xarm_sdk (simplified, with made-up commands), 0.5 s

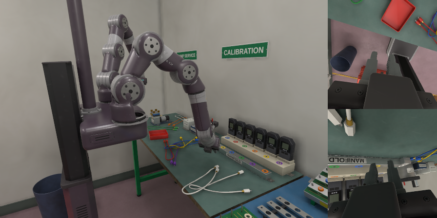R 493 -115 72, 56 44 -70, -61 80 1, 23. L 294 396 307, 1 0 -100, 10 -99 0, 23. Base. Camera -95 -831 533, 40 88 -25, 91 -42 -5
right.set_servo_cartesian([493.3, -115.0, 72.3, 178.9, 45.3, -143.5])
right.set_gripper_position(207)
left.set_servo_cartesian([294.1, 395.6, 306.6, -179.9, -0.5, 5.8])
left.set_gripper_position(208)
base.move(0.0, 0.0, 0.0)

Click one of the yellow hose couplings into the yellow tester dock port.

right.set_servo_cartesian([471.2, 23.4, 81.6, 178.4, 47.6, -124.0])
left.set_servo_cartesian([293.6, 396.0, 306.5, -180.0, -0.5, 5.8])
base.move(0.1, 0.1, 0.0)
